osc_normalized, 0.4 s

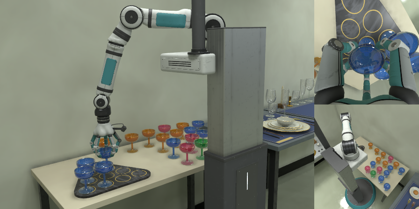R 350 423 876, 0 -1 -100, 19 98 -1, 79, tips 0 -48 146, 46 -15 146, 28 38 146, -28 39 146, -45 -15 146. Base. Camera -978 1059 1398, 80 -57 -20, -59 -81 -3

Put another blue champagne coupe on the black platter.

[-0.004, 0.010, -0.019, 0.001, 0.001, 0.006, 0.19, 0.000, 0.000, 0.000, -0.007, -0.011, -0.001, 0.000, 0.000, 0.000, -0.008, -0.007, -0.002, 0.000, 0.000, 0.000, 0.000, 0.000, 0.000]
